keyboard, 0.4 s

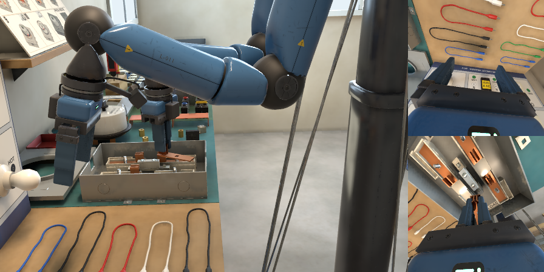R -116 369 943, 0 100 1, 46 -1 89, 14. L -229 273 618, -24 97 -5, 2 -5 -100, 94. Base. Camera 475, -1 35 94, 100 3 0

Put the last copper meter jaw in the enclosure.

R> a10 f11 s25 q23 x14
